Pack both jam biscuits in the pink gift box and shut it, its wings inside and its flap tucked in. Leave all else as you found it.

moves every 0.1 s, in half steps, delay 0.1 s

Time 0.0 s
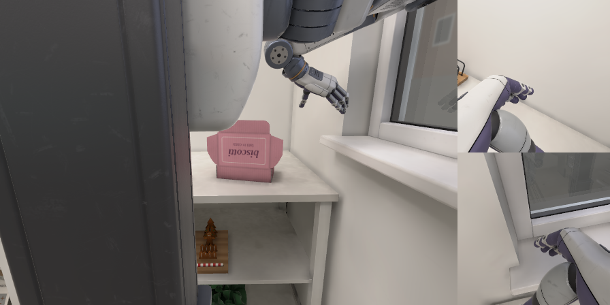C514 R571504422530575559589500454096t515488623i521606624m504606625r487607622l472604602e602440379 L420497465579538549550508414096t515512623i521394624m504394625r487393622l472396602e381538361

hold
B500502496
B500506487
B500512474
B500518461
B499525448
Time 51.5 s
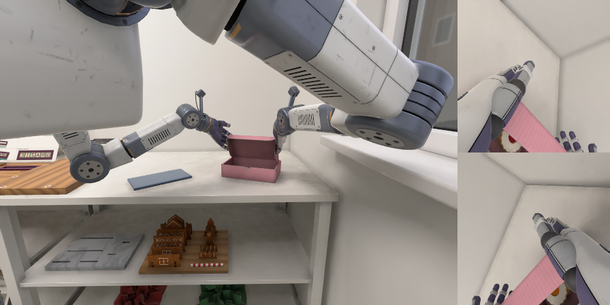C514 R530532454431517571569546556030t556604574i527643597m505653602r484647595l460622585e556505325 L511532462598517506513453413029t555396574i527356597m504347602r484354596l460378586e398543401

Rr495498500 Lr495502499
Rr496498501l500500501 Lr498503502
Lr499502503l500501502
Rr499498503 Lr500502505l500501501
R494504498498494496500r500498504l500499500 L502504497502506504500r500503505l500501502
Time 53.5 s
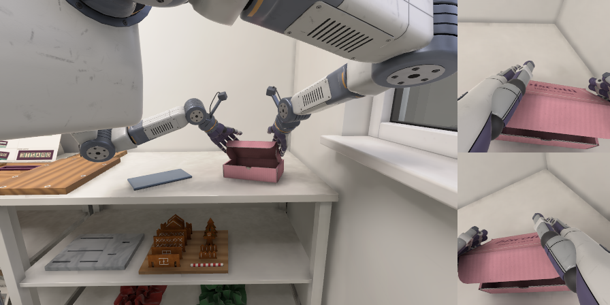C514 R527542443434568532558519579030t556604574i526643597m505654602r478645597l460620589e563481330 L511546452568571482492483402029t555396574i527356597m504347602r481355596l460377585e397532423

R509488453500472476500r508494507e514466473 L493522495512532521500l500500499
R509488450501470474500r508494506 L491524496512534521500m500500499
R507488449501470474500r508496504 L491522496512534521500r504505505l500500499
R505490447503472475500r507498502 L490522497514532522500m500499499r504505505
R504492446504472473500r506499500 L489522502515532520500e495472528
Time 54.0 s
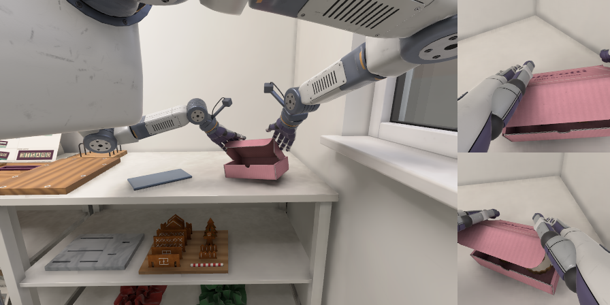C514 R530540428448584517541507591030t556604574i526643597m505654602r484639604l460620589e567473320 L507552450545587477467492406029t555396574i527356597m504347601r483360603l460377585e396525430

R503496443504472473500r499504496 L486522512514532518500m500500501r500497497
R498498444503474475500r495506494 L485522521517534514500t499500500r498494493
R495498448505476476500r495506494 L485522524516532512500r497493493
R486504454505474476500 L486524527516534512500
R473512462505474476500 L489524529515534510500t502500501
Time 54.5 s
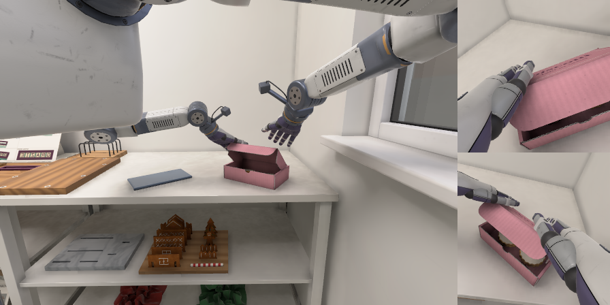C514 R530539414465593511519496598030t556604574i526643597m505654602r483644599l460620588e569470310 L503557454526595481442499418030t555396574i527356597m504346602r483356598l460377585e393519436

R452526485505478479500 L499528533507534505500t502501501
R434540514504482483500 L512532542498534496500t502501501r500500499
R420548534502484487500e486542568 L523530541492526494500t499499500
R418550540501486488500e479544578 L532522525491512496500t499499500
R436536531501490491500 L527514507493502500500t497499500
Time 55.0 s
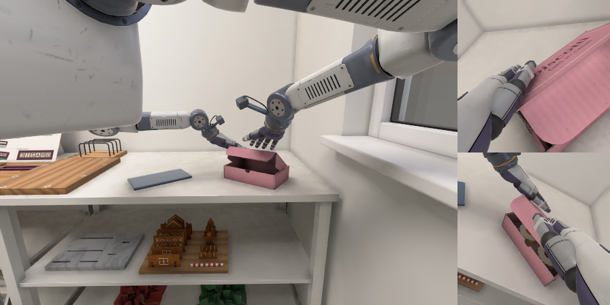C514 R516548415479597508500491600030t556604574i526643597m505654602r483645598l460621588e566478321 L505565463519595476422500437030t557397575i527356597m504346602r482355597l460377585e397515440

R471518514r499501499 L514504498t498499500
Lt499500500r500500501
Rr500499500
Rr500501499
Rr500499500 Lt501500500
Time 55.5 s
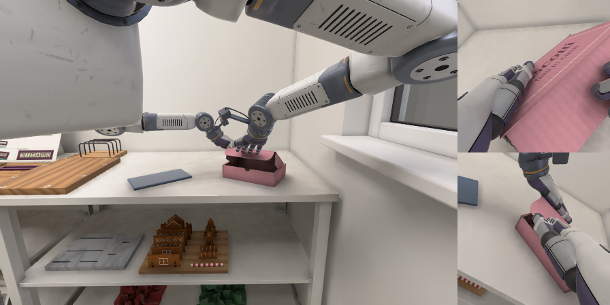C514 R510552418481598508497491600030t556604574i526643597m505654602r482645597l460621588e565481325 L508565463519595474422498437029t555396575i527356597m504346602r482355597l460377585e399515439

Rl500502497 Lt500499500r500500499
L500502500t500500499
Lr500500499
hold
Lt499499500
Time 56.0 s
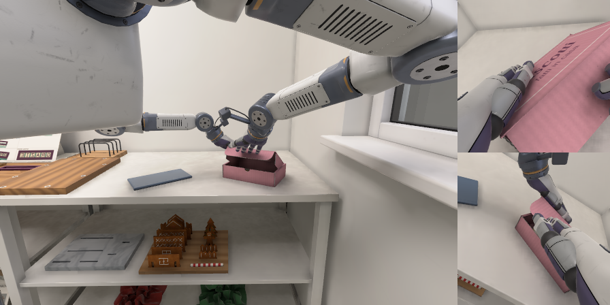C514 R510552418481598508497491600030t556604574i526643597m505654602r482645597l461621588e565481324 L508566463519595474423498437029t555396574i527356597m504346602r482355597l460377585e399515439

L500500500
R498502499500502500500 Lt499500501
R490508497500510500500 Lt501501501
R482516497500520500500
R480520498500524500500r500499501
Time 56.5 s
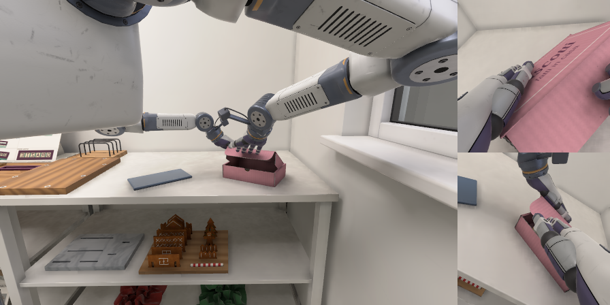C514 R509553418482598509502491600030t556604574i526643597m505654602r482645597l461621588e564485324 L508566463519595474423498437029t555396575i527356597m504346602r482355597l460377585e399515439

R484520501500522500500 Lt501500500
R494520508500514500500r500499502
R504522515
R512520521 Lt499500500
R512514521m499500500r499499501 Lt501500500
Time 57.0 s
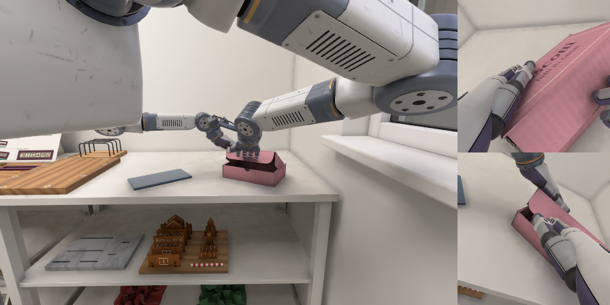C514 R507557419483598512515490598030t556604574i526643597m505654602r483645597l461621588e561492326 L508566463519595474423499437030t556396575i527356597m504346602r482355597l460377585e399515439

R508508513 Lt499500500
R504504505
Rr500501499
hold
R503502502500498500500 Lt501500500
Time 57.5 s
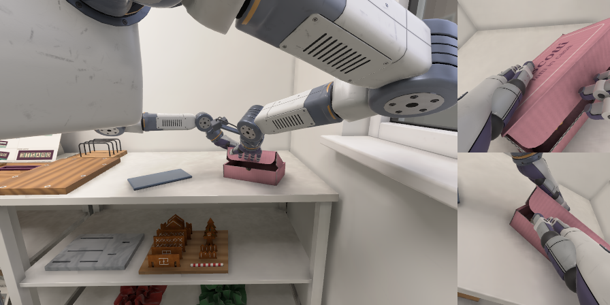C514 R508559422483598512514490598030t556604574i526643597m505654601r482645597l461621588e561492327 L508566463519595474423499437030t555396575i526356597m504346602r482355597l460377585e399515439

R511504505497492500500m498499500
R519508508497488500500 L502504501503500500500t500499500i500499499
R515514506m498499500 L500512503513500495500i501500500
R503522500m499500500 L500522503523500492500t501500500
R496524495500500500500e497510500 L499526502527500490500t499499500i500502502
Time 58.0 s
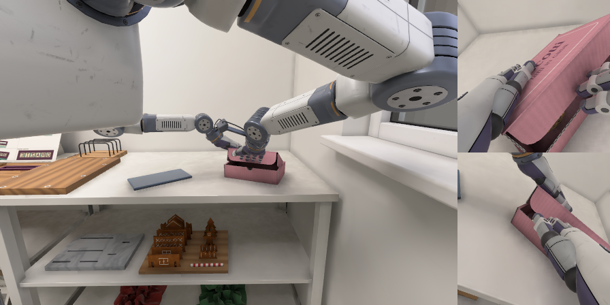C514 R511562422482598510509491599029t556604574i526643597m504652602r482645597l461621588e561491327 L508567464522596483423506437031t557397574i527355596m504346602r482355597l460377585e398517438

R495524494 L500526503528502488500i499502501
R496522492m500501500 L500526503530502489500t499500500i499501501
R494518488 L502528504529500491500t501501500
R487502474 L503526502529500491500t501501500
R481486457m500500499 L502524504526500491500t500501500
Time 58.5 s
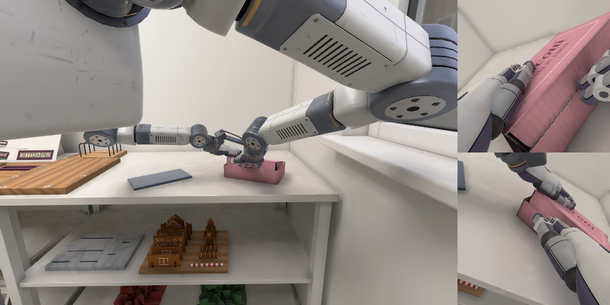C514 R509566419483598511509491599030t556604574i526643597m504653603r482645597l461621588e561494325 L509573466532595506424529442030t555396574i527355595m504346602r482355597l460377585e395525431

R486474446m501500499 L501522506525500493500t502501500i500502502
R501464440 L503520507523500492500t503501500
R525452437e526456435 L504520508523500492500t505501500
R540446440l499502497 L503520507519500494500i500502503
R531464460 L500514503512498496500t499500500
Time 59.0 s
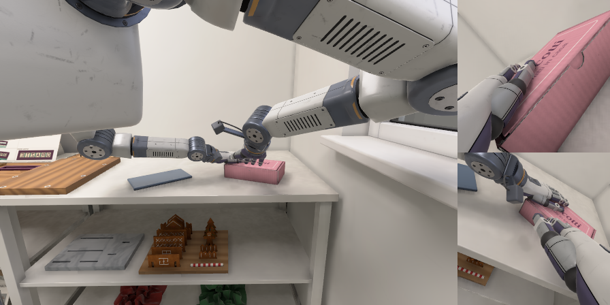C514 R511556404483598511509490599030t556604574i526643597m504653602r482645597l461621588e566487310 L510577469539589524427546449031t559397574i526355595m504346602r482355597l460377585e395532422

Lt495499501i501503503
Rl500502497 L499508502502500501500t495499501i501502502
hold
Lt500500501i501503503
R502500501
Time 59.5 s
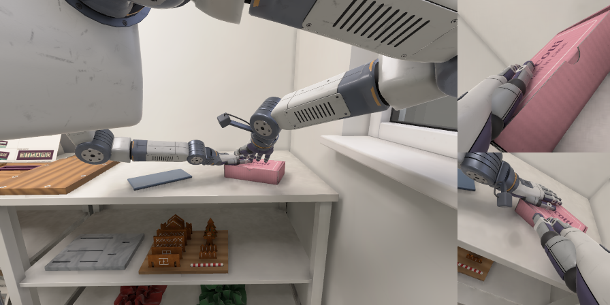C514 R513554402483598511509491599030t556604574i526643597m504653602r482645597l461621588e566485308 L510577469540588527428548450030t555396574i526356596m504346602r482355597l460377585e395534420

R506496499 L499492502t498499501
R510488497 L498472503t498499500e489484522
R513480495 L483450496i501503503
R513478495 L461440482t497499500i500499499
R513478492 L439444469t498499500i499498498
